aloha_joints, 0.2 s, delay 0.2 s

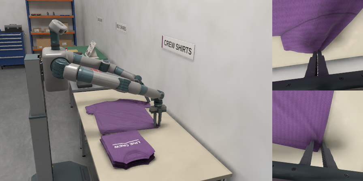R joints 76 20 -107 38 -81 67 -72, 779 -291 814, -1 0 -100, 100 0 -1, 26. L joints 73 13 -101 40 -109 45 -140, 891 182 830, 47 0 -88, 0 100 0, 4. Torso joints 798. Base. Camera 14 -1979 1750, 31 89 -33, 95 -32 1
[1.283, 0.225, -1.761, 0.703, -1.896, 0.783, -2.451, 0.03, 1.329, 0.348, -1.859, 0.657, -1.412, 1.167, -1.264, 0.20, 0.798, 0.000, 0.000, 0.000]

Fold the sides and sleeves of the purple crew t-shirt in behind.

[1.283, 0.224, -1.761, 0.701, -1.895, 0.783, -2.452, 0.00, 1.329, 0.362, -1.866, 0.692, -1.418, 1.158, -1.241, 0.13, 0.798, 0.000, 0.000, 0.000]
